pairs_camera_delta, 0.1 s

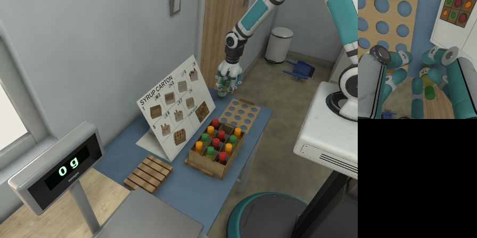R 225 -149 1210, -3 70 71, -26 -69 67, 33, tips 0 -24 146, 23 -7 147, 14 20 147, -14 20 146, -23 -8 146. Base. Camera 870, 1 -73 -69

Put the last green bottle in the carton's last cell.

position x=+4 y=-32 z=+46 rotation rx=-0.3 ry=-3.7 rz=-4.1 grip=-1 thumb thumb_x=+0 thumb_y=+0 thumb_z=+0 index index_x=+0 index_y=+0 index_z=+0 middle middle_x=+0 middle_y=+1 middle_z=+0 ring ring_x=+1 ring_y=+0 ring_z=+0 little little_x=+0 little_y=+0 little_z=+0 | base forward=+0 left=+0 turn_left=+0.0
